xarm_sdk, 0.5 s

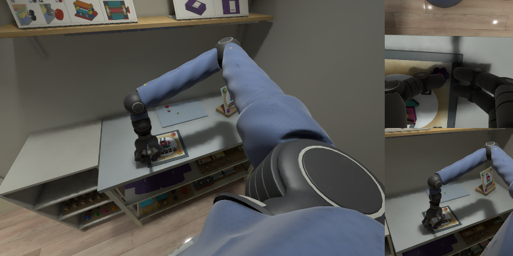R 618 -191 826, 1 4 -100, 37 93 4, 13, tips 0 -18 159, 15 17 160, -15 17 160. Camera 119 -61 1500, 54 -48 -69, -66 -75 0
arm.set_servo_cartesian([617.6, -191.2, 826.0, 177.5, -0.1, 158.1])
arm.set_gripper_position(70)
arm.move_thumb(0.0, -18.3, 158.6)
arm.move_index(15.2, 16.9, 159.8)
arm.move_middle(-15.2, 16.8, 159.9)

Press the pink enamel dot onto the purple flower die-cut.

arm.set_servo_cartesian([618.4, -192.6, 829.3, 177.5, -0.1, 158.0])
arm.set_gripper_position(72)
arm.move_thumb(0.0, -19.3, 159.0)
arm.move_index(15.2, 17.0, 159.7)
arm.move_middle(-15.2, 16.4, 160.0)
